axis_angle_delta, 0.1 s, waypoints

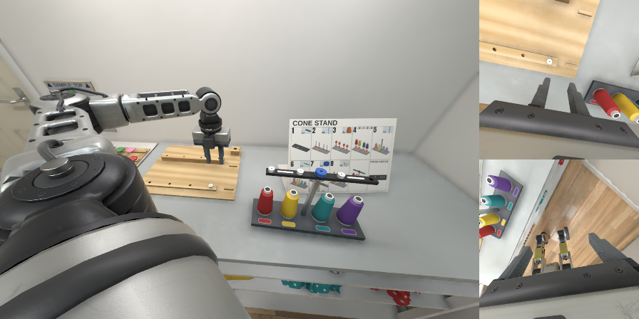R 374 -152 364, 0 0 -100, 0 -100 0, 110. L 320 462 169, 0 0 -100, 68 -73 0, 35. Base. Head 49 38. Camera 96 66 521, 51 60 -62, 76 -65 0

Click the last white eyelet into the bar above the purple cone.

right position: 0.0 0.0 0.0
left position: -1.7 2.9 -7.3; rotation: -0.10 -0.16 -0.98 1.5
base: 0.0 0.0 0.0
head: -0.4 0.0
